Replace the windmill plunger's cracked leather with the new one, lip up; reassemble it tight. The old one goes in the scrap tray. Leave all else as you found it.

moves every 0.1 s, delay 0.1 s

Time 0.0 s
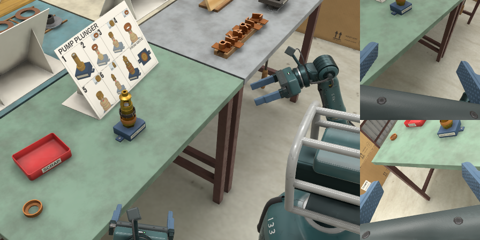C543 R550694480408539494506530595110e630742483 L475702382501540592599515492110e477741289

hold
R500498500 L500498500
R500493500e500493500 L500493500e500493500
R500487500e500487499 L500487500e501487500
R500481500e500482499 L500481500e501481500
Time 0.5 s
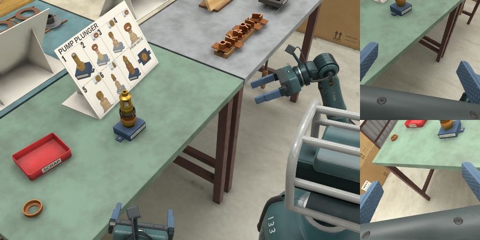C543 R550691480408539494506530595110e630739483 L475698382501540592599515492110e477738289

R500477500e500477501 L500477500e499477500
R500474500e501473503 L500474500e497474501
R500476500e501476502 L500476500e498477501
R500479500e500480500 L500480500e500480500
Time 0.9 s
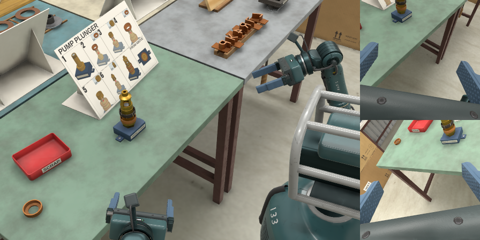C543 R550680480408539494507530595110e630728484 L475687382501540592599515492110e476727290

R500481500e500481499 L500481500e501481500
R500479500e500479500 L500478500e500479500
R500479500e500479500 L500479500e500479500
R500479500e500479500 L500479500e500479500
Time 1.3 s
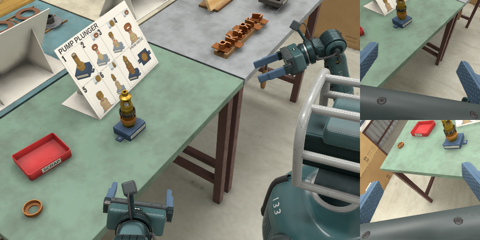C543 R550671480408539494507530595110e630719484 L475678382501540592599515492110e476718290

R500479500e500479500 L500479500e500479500
R500479500e500480500 L500480500e500480499
R500481500e500481500 L500481500e501481499
R500481500e500481499 L500481500e501481500
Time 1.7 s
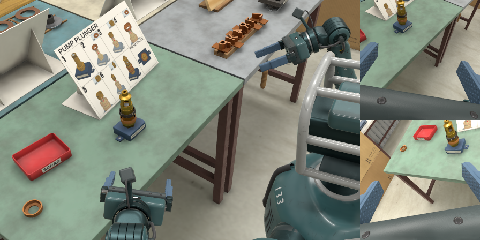C543 R550662480408539494506530595110e630710484 L475669382501540592599515492110e476709290

R500484500e498485498 L500484500e503483499
R500490500e498491497 L500490500e503489498
hold
hold
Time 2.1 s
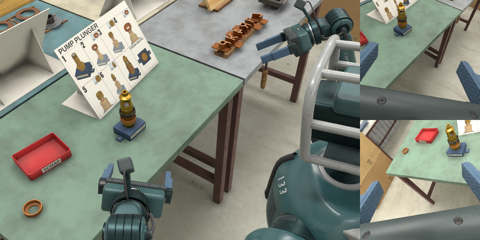C543 R550657480408538494506530595110e630705483 L475665382501540592599515492110e477704289

hold
hold
hold
B501501500
B506504500
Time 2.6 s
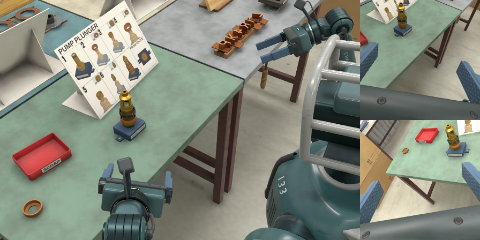C543 R550657480408538494506530595110e630705483 L475665382501540592599515492110e477704289

B514510500
B524516500
B533522500
B539527500
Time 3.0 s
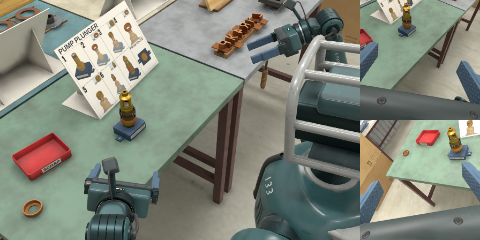C543 R538657480408538494506530595110e618705483 L464664382501540592599515492110e465704289

B544531500
B548533500
B549534500
B549534500
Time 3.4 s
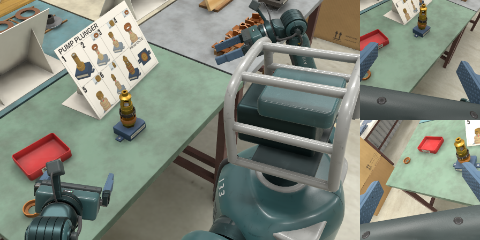C543 R513657479408539494506530595110e593705482 L438665381501540592599515492110e440704288

B545531500
B541528501
B535524501
B528519500
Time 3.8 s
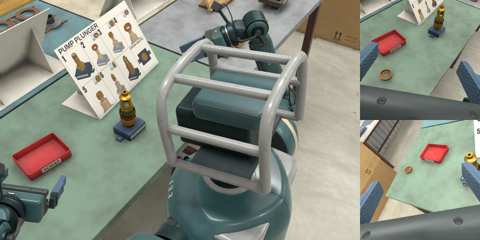C543 R490657478408539494506530595110e570705481 L415665380501540592599514493110e417704287

B519513500
B509506500
hold
hold
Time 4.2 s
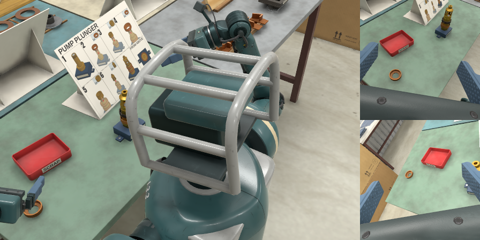C543 R484657478408539494506530595110e564705481 L409665380501540592599515492110e411704287

hold
hold
hold
hold
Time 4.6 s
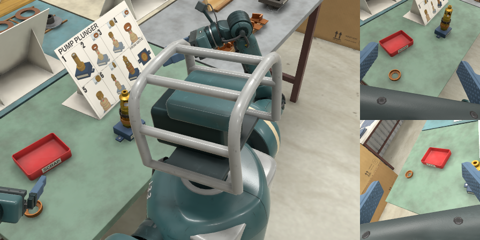C543 R484657478408539494506530595110e564705481 L409665380501540592599515492110e411704287

R495512502499501498475
R488525505499502497500
R482536508499503496500
R480542509498504494500
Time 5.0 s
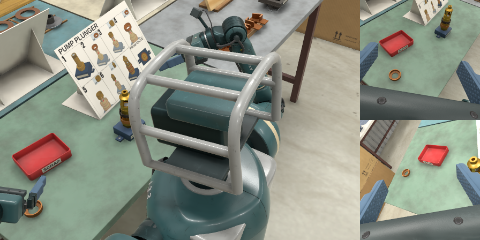C543 R479667480409542496510530595087e564710478 L409665380501540592599515493110e411704287

R479545509497504494500
R478545510498504494500
R477545511497505492500
R478542512496507490500
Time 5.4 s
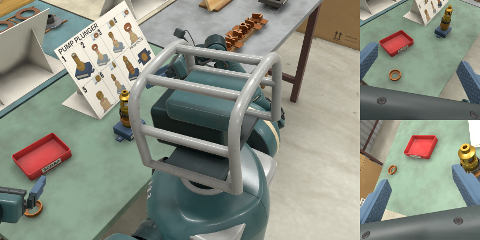C543 R469687484414552500519533592085e565715474 L409665380501540592599515493110e411704287

R480534513496508488500
R482525513496508486500
R485518513495509486500e491468523
R488513512495510486500e486471521
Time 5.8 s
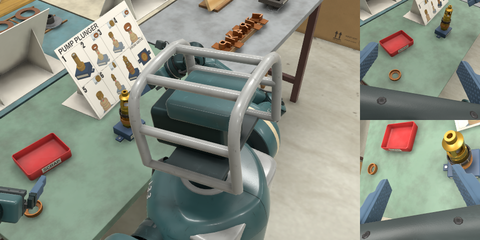C543 R461700490427568505537533587085e563705482 L409665380501540592599515493110e411704287

R490510512495510486500e479475519
R491508513495509486500e472484516
R491506512495509486500
R491505511495509486500
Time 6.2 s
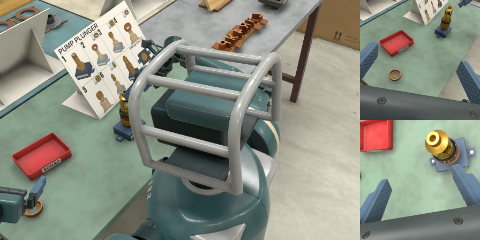C543 R457704495444583509556529578085e551698489 L409665380501540592599515493110e411704287

R492504510495509486500
R493503509494508486500e465493506
R493502509495508486500e468487506
R493501509495509486500e471482506
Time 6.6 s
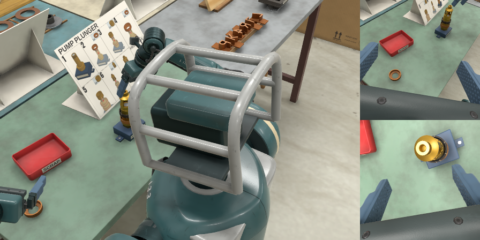C543 R453706499465593508571521568085e536695492 L409665380501540592599515493110e411704287

R493500509495509486500e471482504
R493499509495508486500e469483502
R493498508495508486500e471482501
R494498507495508486500e473483499
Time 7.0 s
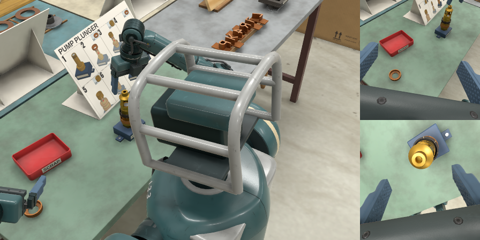C543 R450705503487599503582509556085e523687493 L409665380501540592599515493110e411704287

R495498506496507489500e479482499
R497499504498505492500e488483500
R499499502e495491500
Re499498500
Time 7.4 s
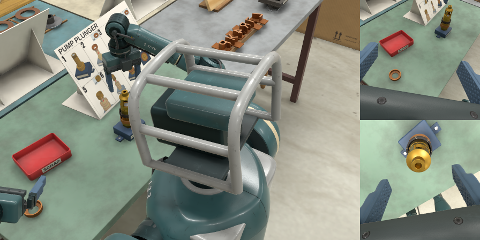C543 R449705505500600500587500549085e517681492 L409665380501540592599515493110e411704287

hold
R500500501
R500502501500500500475
R498510502e503499501
R497521503e505498502
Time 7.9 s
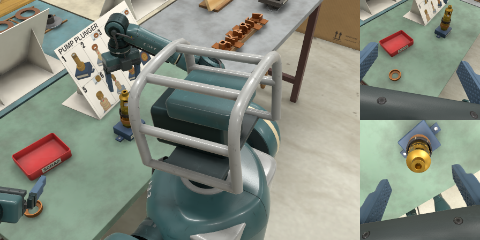C543 R449706506500600500587500549079e517681493 L409665380501540592599515493110e411704287

R498528502e507500502
R498531502499500500500e507503501
R499531501
R499529500
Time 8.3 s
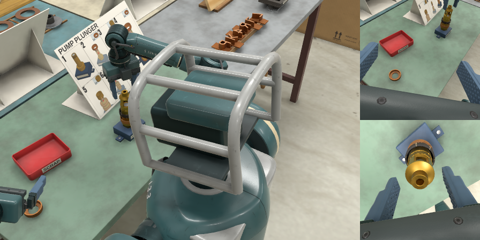C543 R448718507500600500587500549060e520682493 L409665380501540592599515493110e411704287

R500522500
R501514500501500500460
R500507500500500500460
R500503500500501500460
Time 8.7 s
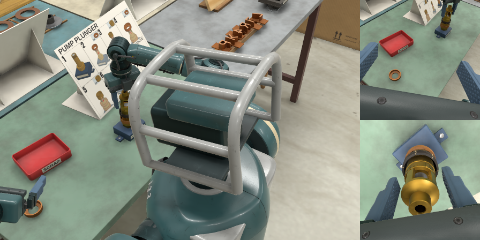C543 R448727507500600500587500549051e521685493 L409664380501540592599515492110e411704287

R500501500500500500460
R500501500500500500490
R500501500500500501490
R500501500500500501490
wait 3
R500501500500479501500
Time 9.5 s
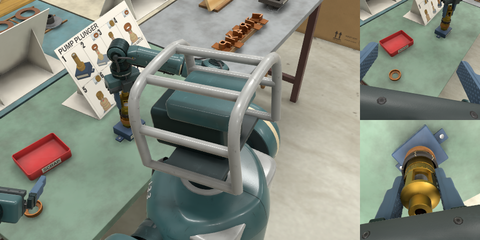C543 R448727507501600500587499549042e521685493 L409665380501540592599515493110e411704287

R500501500499457501500
R500501500499449501500
R500501500499450502500
R500501500499450502500
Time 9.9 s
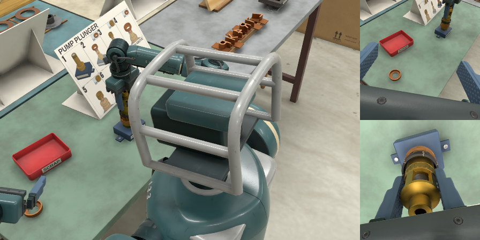C543 R448727507501600501544499590042e521684493 L409665380501540592599515493110e411704287

R500501500499449502500
R500501500498449502500
R500501501498450502500
R500501501498450502500
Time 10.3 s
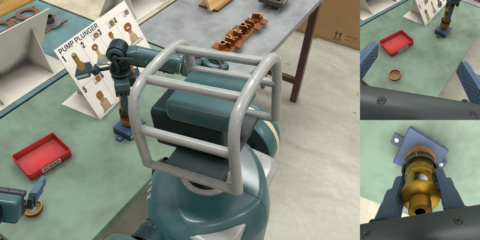C543 R448727507501600501469499595042e521683493 L409665380501540592599515493110e411704287

R500501501498450502500
R500501501498450501500
R500501501498450501500
R500501501498450501500
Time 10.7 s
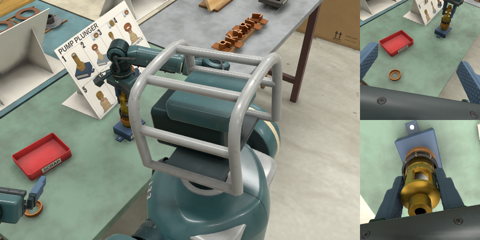C543 R448727506500600501412500547042e522682493 L409664380501540592599515493110e411704287

R499501502499450501500
R499501502499450501500
R499501502499450501500
R499501502499450501500
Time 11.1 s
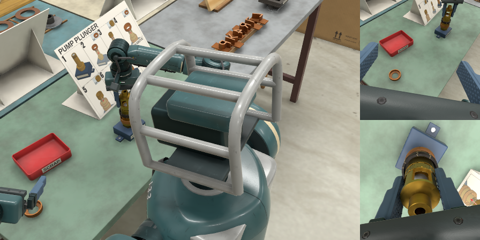C543 R449727506501600501404501473042e522681493 L409664380501540592599515493110e411704287

R498501502499450501500
R498501501499450501500
R498501501499454502500
R498501501499471501500
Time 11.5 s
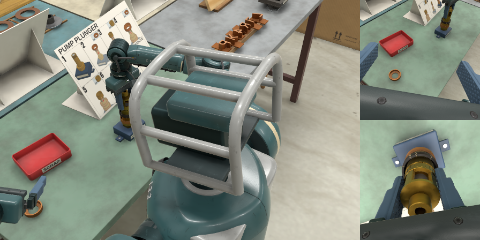C543 R449727507501600501448501414042e522681494 L410664380501540592599515492110e411704287

hold
R498501501498498501500
hold
hold
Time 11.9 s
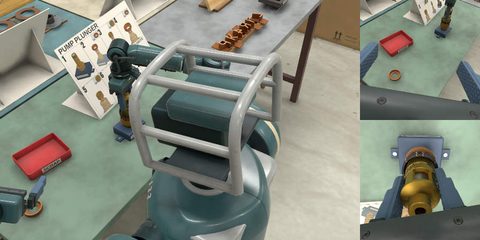C543 R449727507501600501464501407042e522681494 L409664380501540592599515493110e411704287

R500501501500500500500
hold
hold
hold
R500500500500500500500
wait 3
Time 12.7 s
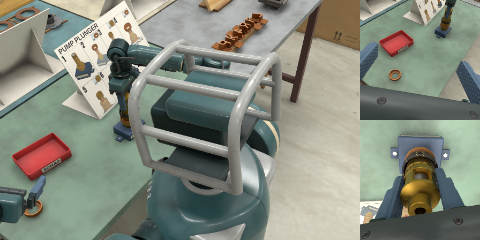C543 R449727507501600501465501406042e522681494 L409665380501540592599515493110e411704287

R500500500499505500511
R499500500499524501500
R498501501499544501500
R499500501500553500500
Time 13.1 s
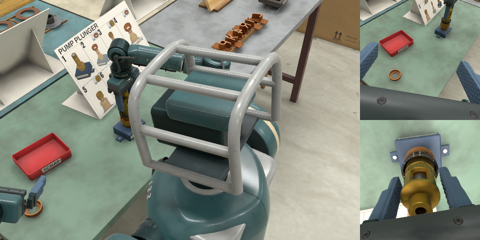C543 R448727507500600500435500424053e522681494 L409664380501540592599515492110e411704287

R500500500500555499500
R500500500499554499500
R500500500499554499500
R500500500500554499500
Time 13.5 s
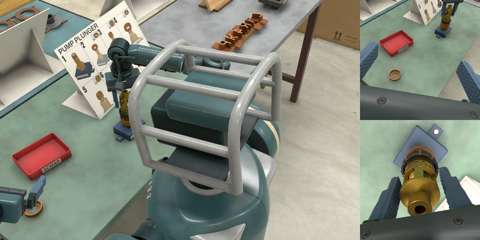C543 R448727507500600499400500497053e522682493 L409664380501540592599515493110e411704287

R500500500500554499500
R500500500500554499500
R500500500500554499500
R500500500500554499500
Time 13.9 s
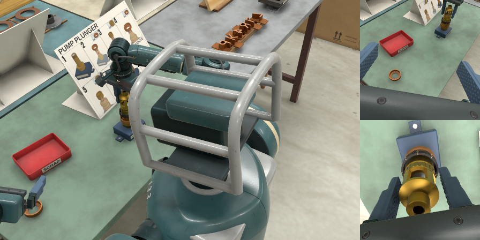C543 R448727507500600500430500571053e521683493 L409665380501540592599515493110e411704287

R500500500500554499500
R500500500500554499500
R501500500500554499500
R501500500500554499500
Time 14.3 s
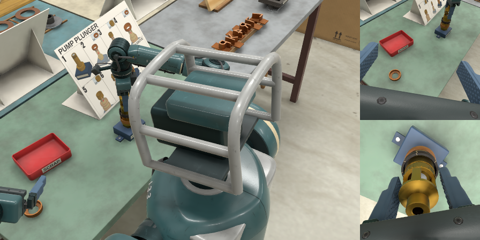C543 R448727507500600499505501600053e521684493 L409665380501540592599515493110e411704287

R500500500500554499500
R500500500500554499500
R500500500500554499500
R500500500500554499500
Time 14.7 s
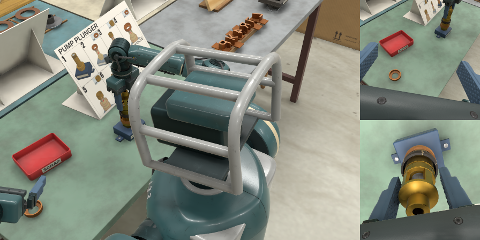C543 R449727507500600500577500564053e521686493 L409665380501540592599515493110e411704287

R500500500500554499500
R500500500500554499500
R500500500500554499500
R500500500500554499500
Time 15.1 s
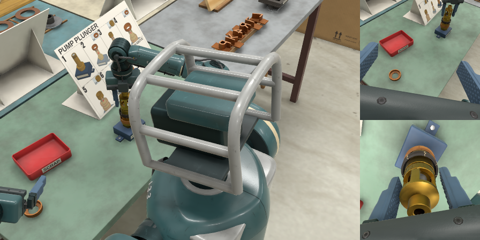C543 R449727507500600500599500487053e521687492 L409665380501540592599515492110e411704287

R500500500500554499500
R500500500500553499500
R501500500499554499500
R501500500499554499500
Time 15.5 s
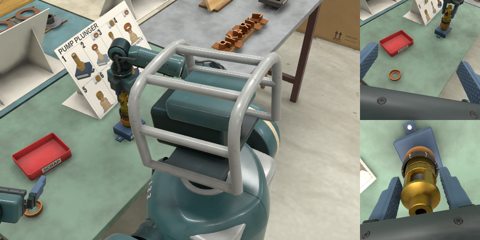C543 R449727507500600500558500419053e521689492 L409665380501540592599515493110e411704287

R500500500500550499460
R500501500500531499460
R500501500500507499460
R500501501500479500490
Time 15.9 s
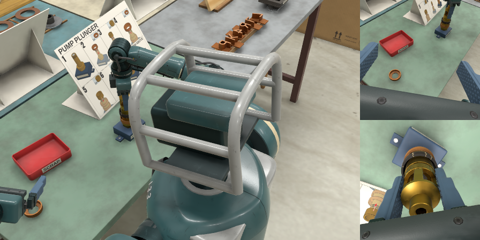C543 R449726507500600500515500401042e520690492 L409664380501540592599515493110e411704287

R500501501499456501490
R500501500499447501490
R500501500499446501500
R500501500499445501500
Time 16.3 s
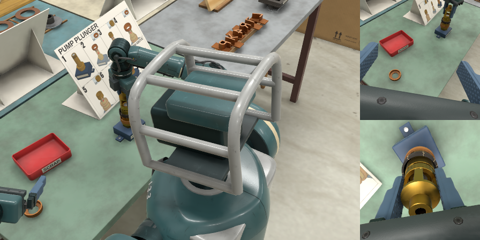C543 R449726507500600501577501436042e521688492 L409665380501540592599515493110e411704287

R500501500499445501500
R500501500499445501500
R501501499499445501500
R501501499499445501500
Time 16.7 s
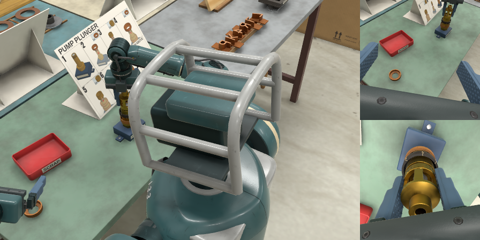C543 R448726507500600501599500514042e521686493 L409665380501540592599515493110e411704287

R501501499499446501500
R501501499499446501500
R502501499499446501500
R502501500499446501500
